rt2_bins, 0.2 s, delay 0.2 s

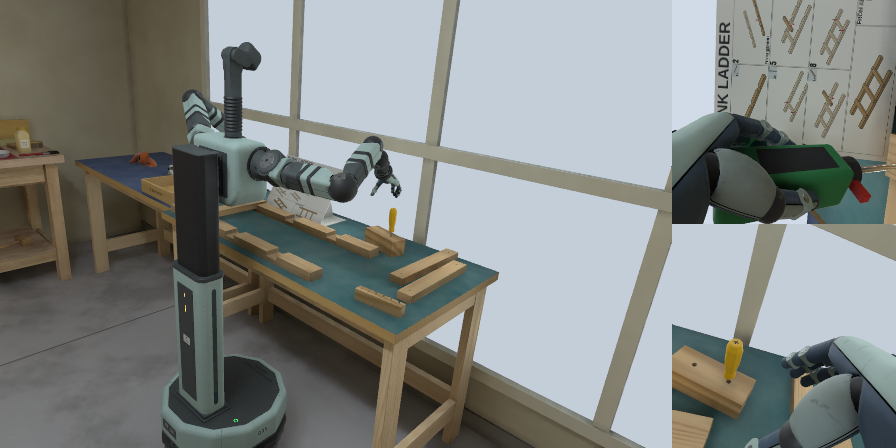R 449 -399 301, 16 43 -89, 94 -34 0, 80, tips 13 -7 104, 18 86 105, 3 86 105, -11 86 102. L 506 429 209, 24 42 -87, -91 40 -5, 36, tips 13 -20 106, 21 -68 106, 4 -69 107, -10 -86 103. Base. Camera -953 -1412 766, 71 63 -33, 68 -73 7

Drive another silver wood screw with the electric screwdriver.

0 128 128 128 128 128 128 0 128 128 128 128 128 128 128 128 128 128 128 128 128 128 126 128 128 128 189 128 128 128 128 128 128 128 128 128 128 128 128 128 128 128
